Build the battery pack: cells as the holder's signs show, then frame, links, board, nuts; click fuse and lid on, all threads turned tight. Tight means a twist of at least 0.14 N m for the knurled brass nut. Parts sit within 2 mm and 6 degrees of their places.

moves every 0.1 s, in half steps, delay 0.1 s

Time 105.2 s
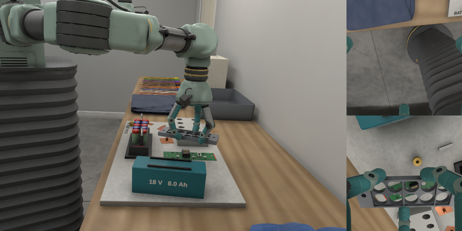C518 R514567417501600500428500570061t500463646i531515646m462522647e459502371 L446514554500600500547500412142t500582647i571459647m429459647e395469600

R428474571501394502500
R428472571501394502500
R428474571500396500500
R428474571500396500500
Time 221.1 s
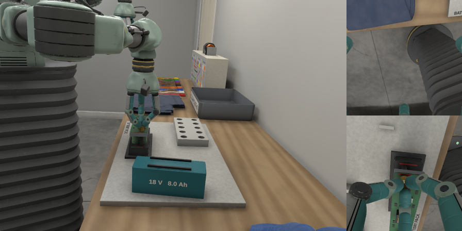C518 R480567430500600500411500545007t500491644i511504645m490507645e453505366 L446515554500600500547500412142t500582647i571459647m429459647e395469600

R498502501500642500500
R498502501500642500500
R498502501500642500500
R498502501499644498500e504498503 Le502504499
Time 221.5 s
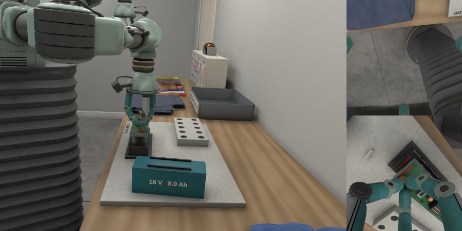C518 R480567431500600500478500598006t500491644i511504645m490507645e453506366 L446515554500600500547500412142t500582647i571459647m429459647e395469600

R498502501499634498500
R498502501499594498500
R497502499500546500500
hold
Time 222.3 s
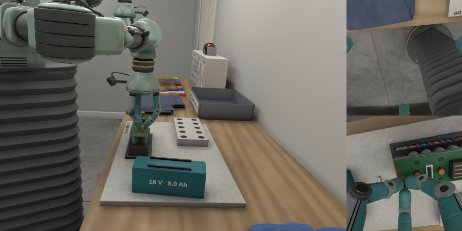C518 R480567431500600500559500581006t500491644i511504645m490507645e453506366 L446515554500600500547500412142t500582647i571459647m429459647e395469600

R497490499502404499500t500491502i505505501m495502501
R497490499501372497500t500490503i506505501m494503502
R498494501499362498500i507504502
R498496501499360498500i503502501
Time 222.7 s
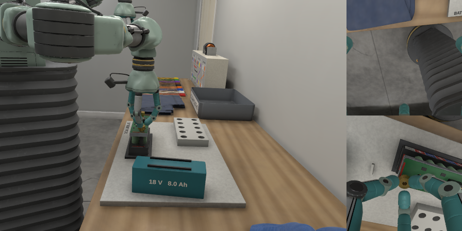C518 R480566430500600500505500600019t500482646i515508646m485509646e453506365 L446514554500600500547500412142t500582647i571459647m429459647e395469600

R499498503500358500500
R498498501500360500500
R498498501500360500500
R496496502500360500500
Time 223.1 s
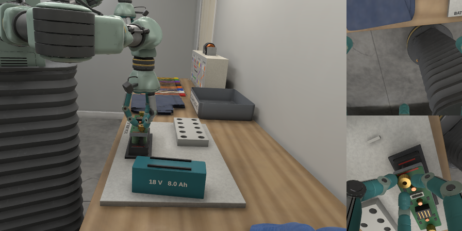C518 R481566431500600500426500567022t500480647i517509647m484509647e453506366 L446515554500600500547500412142t500582647i571459647m429459647e395469600

R496496502500358500500t500501500e504492504 Le504502498
R496496502500358500500
R498498501499360498500
R496498502500360500500
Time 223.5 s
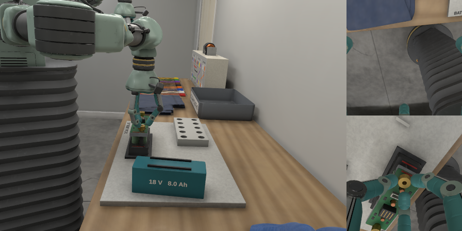C518 R480566431500600500401500485022t500481647i517510647m484509647e453505366 L446515554500600500547500412142t500582647i571459647m429459647e395469600

R496498502500360500500
R496496502500360500500
R498496501502360499500
R496496502502358499500
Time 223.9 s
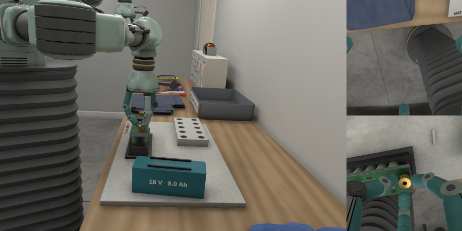C518 R480566431500600500449500414022t500481647i517510647m484509647e453504366 L446515554500600500547500412142t500582647i571459647m429459647e395469600

R496496500500358500500
R496498500500360500500
R498498501500360500500e504492504 Le504502498
R498498501500360500500
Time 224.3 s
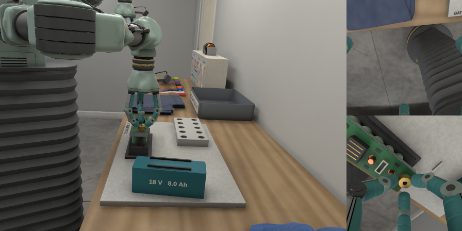C518 R480566431500600500534500406022t500481647i517510647m484509647e453504366 L446515554500600500547500412142t500582647i571459647m429459647e395469600

R498496501500358500500
R496496500500360500500
R496498500500360500500
R496498500500360500500
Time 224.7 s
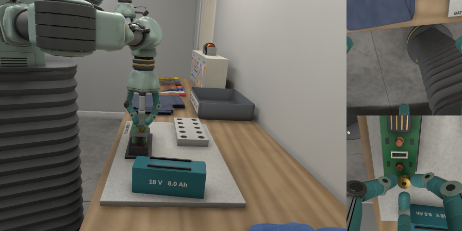C518 R480566431500600500594500467022t500481647i517510647m484509647e454503366 L446515554500600500547500412142t500582647i571459647m429459647e395469600

R497498499500366500500
R497502499500408500500
R498506501500456500500t500504500i496498500m504498500
R496506502t500505500m505497500
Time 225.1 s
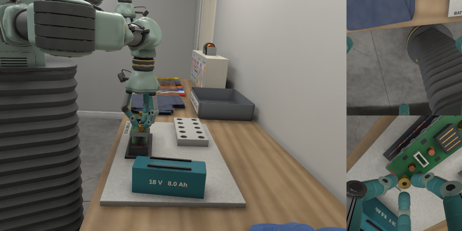C518 R480566431500600500593500538022t500482647i516509647m484509647e453503366 L446515554500600500547500412142t500582647i571459647m429459647e395469600

R496502502500498500500t500505500i496497500
Ri495497500m501500500
Rt500504498i495497498m506497497
Rt500506497i493496496m509495495
Rt500505497
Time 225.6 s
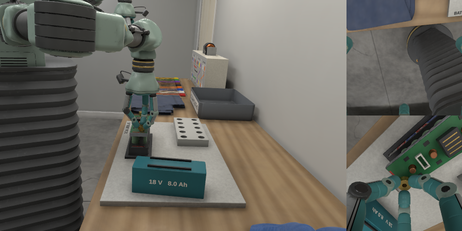C518 R480567431500600500592500540013t500487646i512507647m487508647e453503366 L446515554500600500547500412142t500582647i571459647m429459647e395469600

hold
R498502501500510500500
R496502502500550500500
R496502500500596500500t500503499
R496502500500630500500t500503499i494498497m507496497e502500504
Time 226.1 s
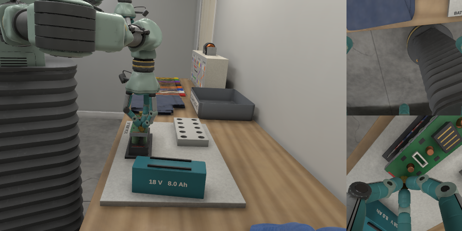C518 R480567431500600500597500524007t500489645i510505645m489507645e453504366 L446515554500600500547500412142t500582647i571459647m429459647e395469600

R496504500500640500500t500503499i493497497m508495496
R496504502500642500500t500504499i492497496m509494496
R496504502500642500500t500504498i491496495m510493495
R496504502500644500500t500505497i490495494m511493493
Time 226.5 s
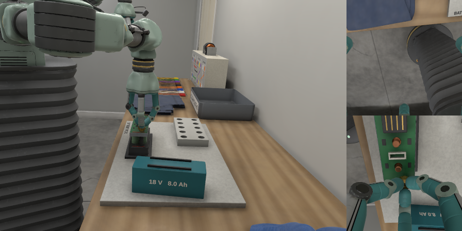C518 R480567431500600500582500442006t500491644i511505645m490507646e453504366 L446515554500600500547500412142t500582647i571459647m429459647e395469600

R496504502500644500500t500506497i489495494m512492493
R496504502500642500500i487494492m512491492
R496504502500642500500t500508496i486494492m513491491e504498503 Le501500497
R496504502500642500500i485493491m514490490
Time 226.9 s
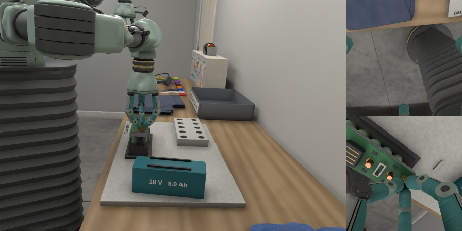C518 R480567431500600500507500400006t500491644i511505645m490507645e453505366 L446515554500600500547500412142t500582647i571459647m429459647e395469600

R496504502500644500500t500509495i484493490m515489490
R496504502500642500500t500510495i484492490m516489490
R498504501500642500500
R498504501500642500500
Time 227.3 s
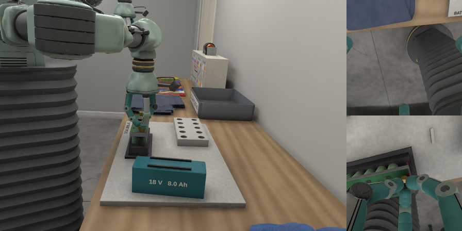C518 R480567431500600500427500432006t500491644i511505645m490507645e453504366 L446515554500600500547500412142t500582647i571459647m429459647e395469600

R498504501500644500500
R498504501500644500500
R498504501500644500500
R498504501500642500500
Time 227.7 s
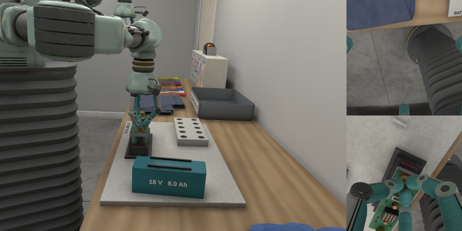C518 R480567431500600500401500514006t500491644i511504645m491507646e453505366 L446515554500600500547500412142t500582647i571459647m429459647e395469600

R498504501500642500500
R498504501500642500500e503498501 Le500500500
R497504499500644500500
R497504499500644500500
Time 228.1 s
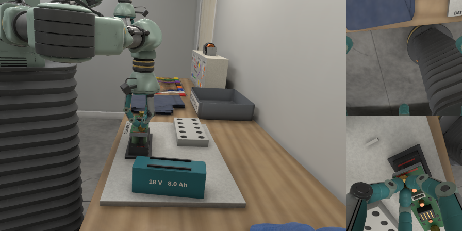C518 R480567431500600500448500585006t500491645i511504645m491507646e453506366 L446515554500600500547500412142t500582647i571459647m429459647e395469600

R496504500500644500500
R496504500500642500500
R496504500500634500500
R496504500500594500500
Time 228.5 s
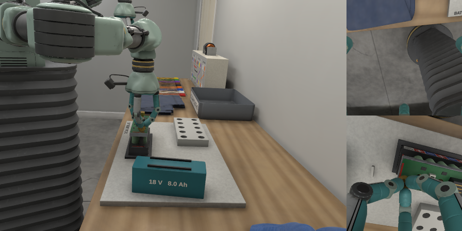C518 R480567431500600500533500594006t500491645i511504645m491507646e453506366 L446515554500600500547500412142t500582647i571459647m429459647e395469600

hold
hold
hold
hold
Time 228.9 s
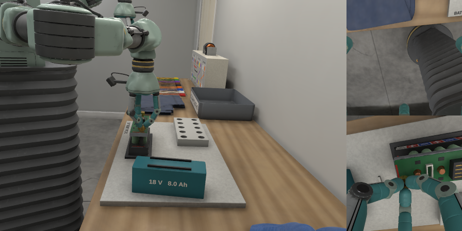C518 R480567431501600500559500581006t500491645i511504645m491507646e453506366 L446515554500600500547500412142t500582647i571459647m429459647e395469600

R496496500t500508495i485494491m514490490
R496492500501494502500t500501498i493498496m506495495
R497490499501452502500t500493501i502503500m496500500
R497490499500406500500t500491502i506505501m493503501
R496492500499372498500t500491503i507505502m492504502
R496496502499362498500i505503501m495503501
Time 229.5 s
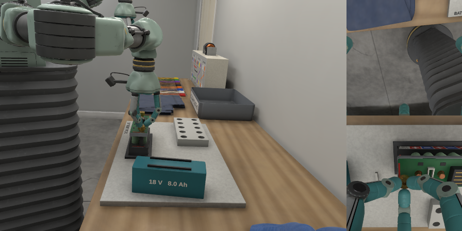C518 R480566430500600500536500593013t500485645i512507645m488507645e453506365 L446515554500600500547500412142t500582647i571459647m429459647e395469600

R499498503500360500500i501501501
R501498502500360500500e504492504 Le504502498
R498496501500360500500
R498496501500358500500
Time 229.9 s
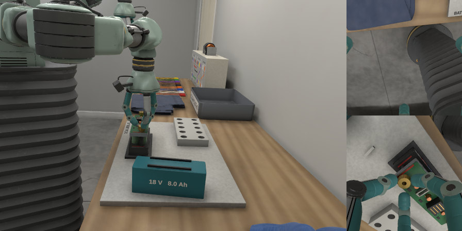C518 R480566431500600500452500588023t500481647i517509647m483510646e453506366 L446514554500600500547500412142t500582647i571459647m429459647e395469600

R496496500500358500500
R496498502500358500500
R496498502500360500500
R496498502500360500500
